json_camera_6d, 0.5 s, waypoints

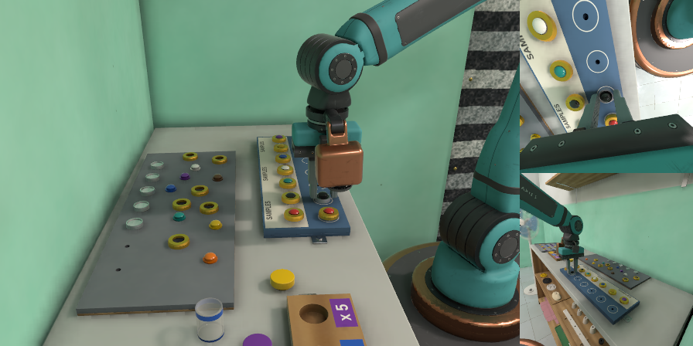R 113 30 833, 2 91 42, 100 -3 2, 26. Camera 414, -2 -91 -42
{"arm": {"position": [0.113, 0.030, 0.833], "rotation": [-0.032, -0.418, 0.908, 0.999, -0.030, 0.022], "gripper": 0.026}}

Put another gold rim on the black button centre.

{"arm": {"position": [0.063, 0.016, 0.794], "rotation": [-0.042, -0.416, 0.908, 0.999, -0.035, 0.030], "gripper": 0.026}}
